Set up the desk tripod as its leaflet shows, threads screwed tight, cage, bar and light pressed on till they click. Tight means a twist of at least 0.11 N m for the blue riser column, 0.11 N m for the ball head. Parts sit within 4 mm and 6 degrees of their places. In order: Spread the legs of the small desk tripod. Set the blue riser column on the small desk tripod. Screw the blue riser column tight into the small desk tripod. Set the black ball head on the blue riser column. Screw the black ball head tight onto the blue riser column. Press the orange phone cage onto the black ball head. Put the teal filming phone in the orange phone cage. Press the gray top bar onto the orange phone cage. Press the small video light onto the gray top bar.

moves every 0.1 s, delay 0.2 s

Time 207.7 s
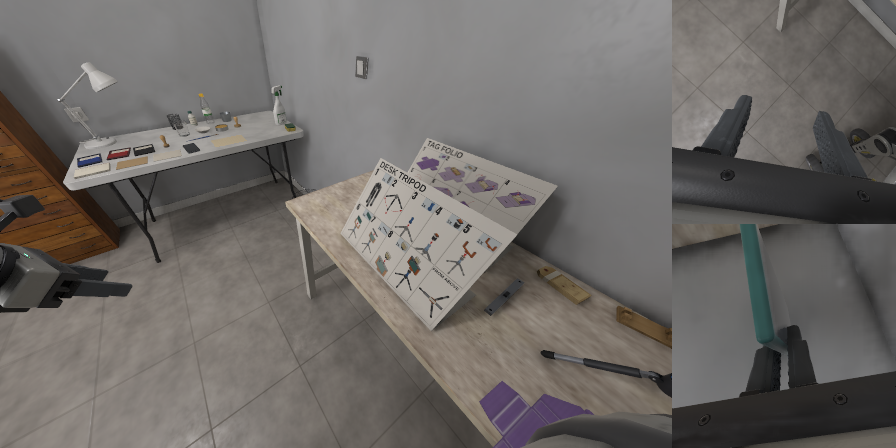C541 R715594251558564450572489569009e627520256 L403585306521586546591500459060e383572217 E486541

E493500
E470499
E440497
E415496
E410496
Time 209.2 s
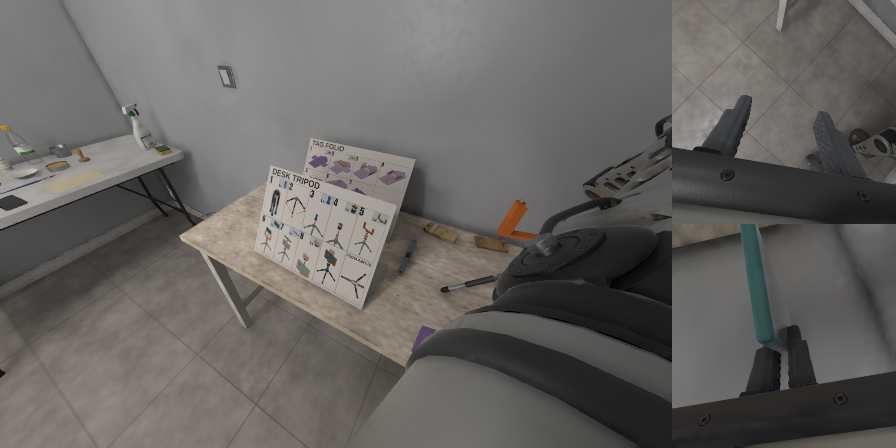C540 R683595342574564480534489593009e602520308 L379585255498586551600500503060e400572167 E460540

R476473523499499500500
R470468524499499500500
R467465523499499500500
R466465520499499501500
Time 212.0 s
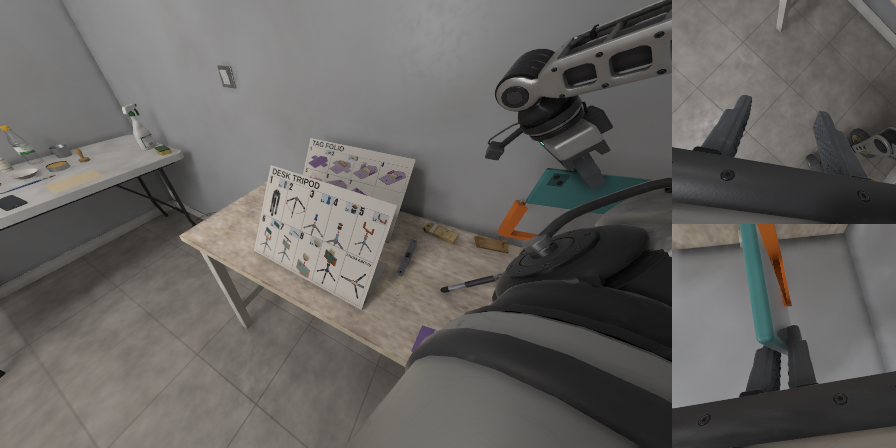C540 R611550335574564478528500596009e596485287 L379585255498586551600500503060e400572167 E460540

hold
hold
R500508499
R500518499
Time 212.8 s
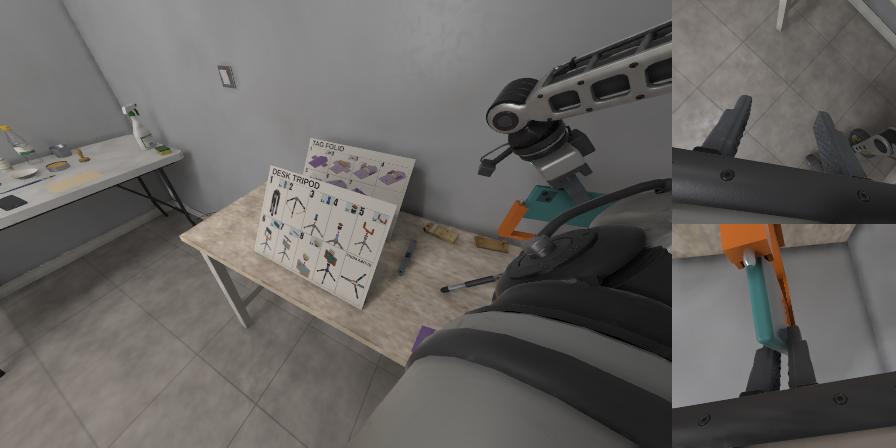C540 R611561335574564478528500596009e597489291 L379585255498586551600500503060e400572167 E460540

R500514499
R500510500
R499506500
hold
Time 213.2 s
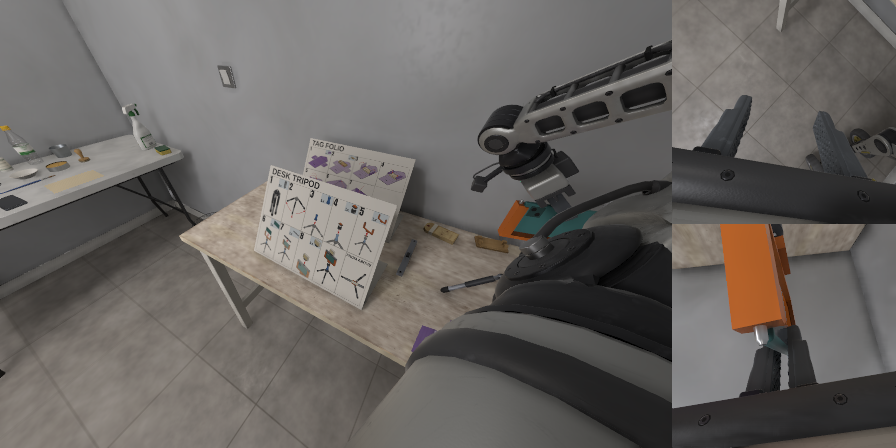C540 R611567335574564478528500596009e598492294 L379585255498586551600500503060e400572167 E460540

hold
R500500500
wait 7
R500500500500500500525
hold
hold
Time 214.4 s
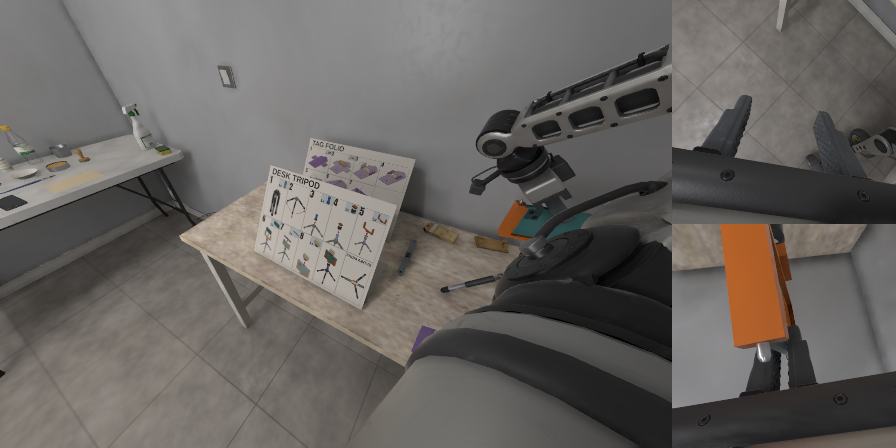C540 R611567335574564478528500596009e598492294 L379585255498586551600500503060e400572167 E460540

hold
hold
hold
R494496502 L505489494
R487491504 L510478488
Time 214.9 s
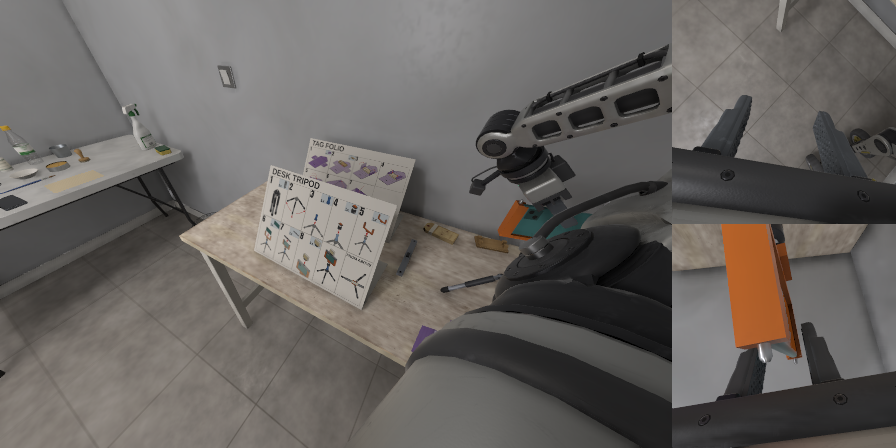C540 R611567335574564478528500596034e598492294 L379585255498586551600500503060e400572167 E460540

R482486505 L512475489
R481483505e493494505 L512479494
R483485505e490491505 L508488498
R488489504e491492504 L503496500
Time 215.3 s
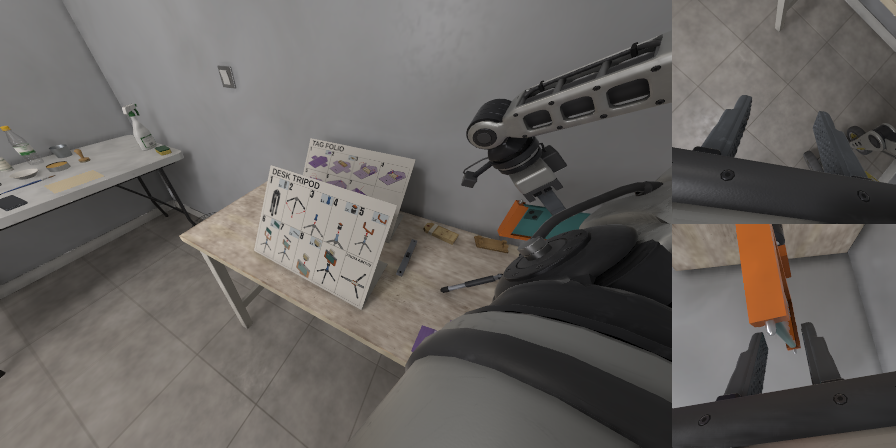C540 R604562337574564478528500596034e596491296 L384575251498586551600500503060e399568164 E460540

R494495502e495496502
L500500500
hold
hold
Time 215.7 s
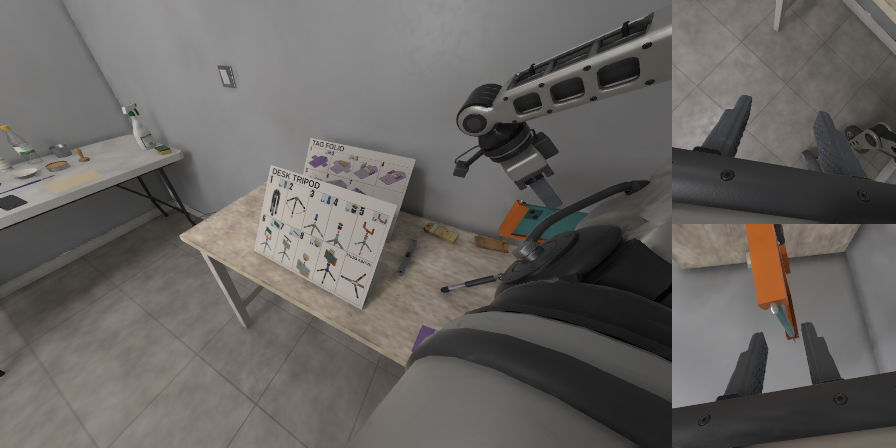C540 R600559338574564478528500596034e593488297 L385574251498586551600500503060e398568165 E460540

B503500502
B511500508
B523500516
B535501524
R498500502 L498501501 B545501531
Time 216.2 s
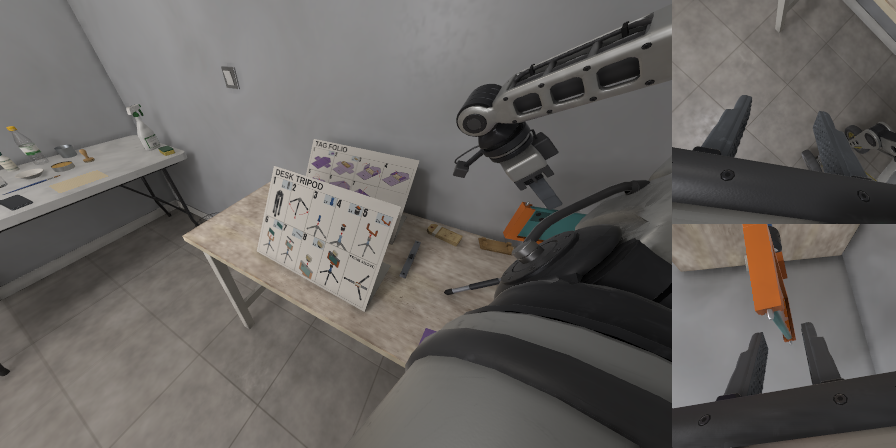C540 R600559338574564478528500596034e595488295 L385574251498586551600500504060e399568164 E460540

B553502537
R499500501 B560502542
L499501500 B563503544
B564503545
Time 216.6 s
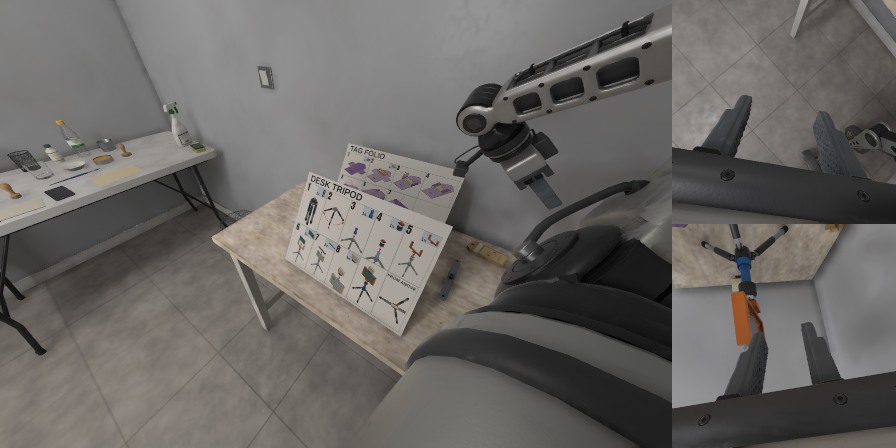C540 R600559338574564478528500596034e597488293 L385574251498586551600500503060e400568164 E460540

B563503544
B560502542
B554502538
B545501532
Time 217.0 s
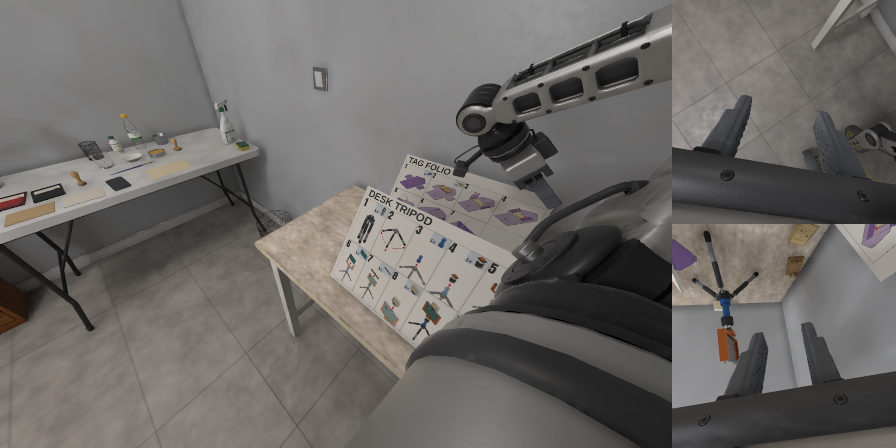C540 R600559338574564478528500596034e594488297 L385574250498586551600500503060e399568164 E460540

B536501525
B525501518
R501500498 L501499500 B513500510
B503500501
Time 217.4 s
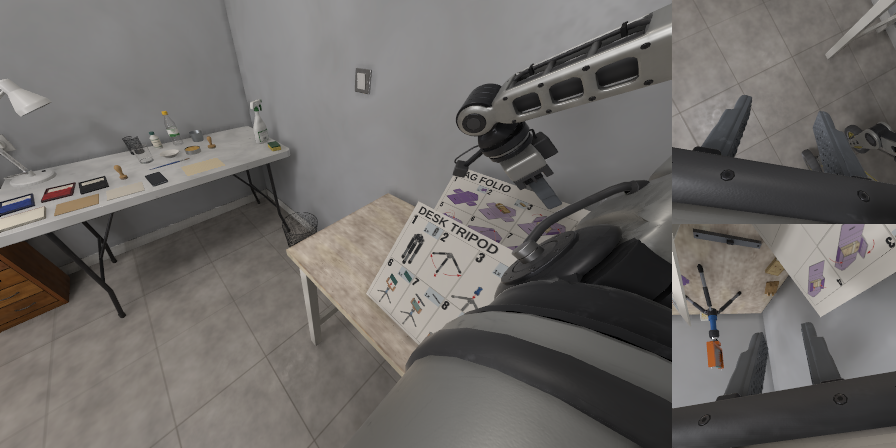C540 R600559338574564478528500596034e594488297 L385574250498586551600500503060e399568164 E460540

L502499499 B499500494
B499500487
R500500501 B500500481
B500500475
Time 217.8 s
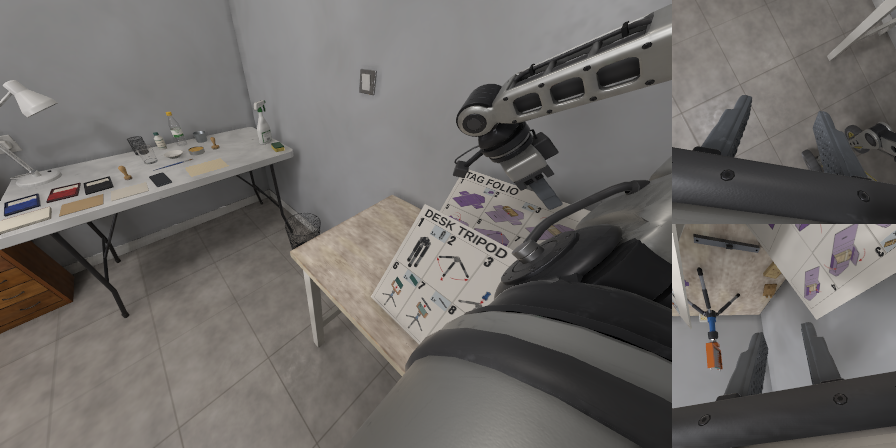C540 R600559338574564478528500596034e593488298 L385574251498586551600500503060e399568164 E460540

R501500500 L501500501 B500500469
R501500499 B500500463
B501500457
B500500451
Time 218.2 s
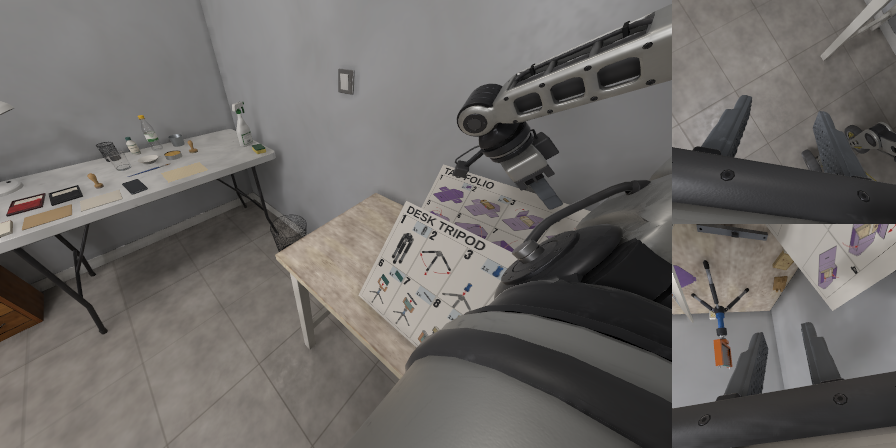C540 R601559338574564478528500596034e592488298 L385574251498586551600500503060e399568163 E460540

B500500446
B500500442
B500500437
R500500500 L500500501 B499500433
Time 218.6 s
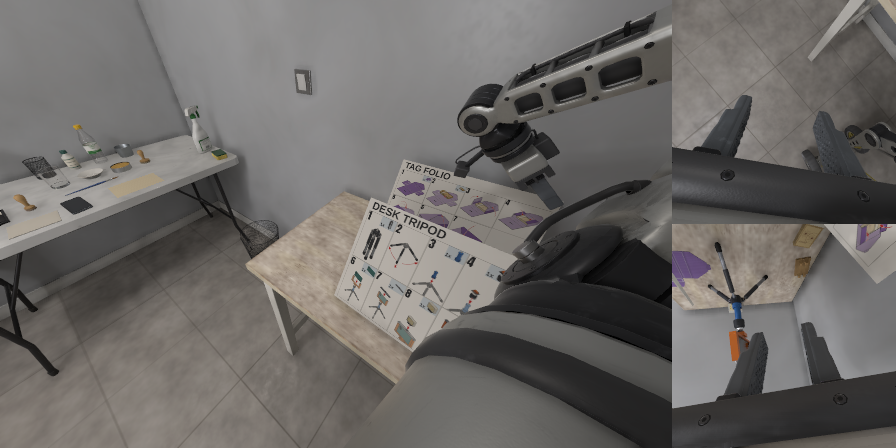C540 R601559338574564478528500596034e594488297 L385574251498586551600500503060e398568165 E460540

B499500429
R501500499 B499500426
R500500500500501500500 B500500423
R500500500 B500500421
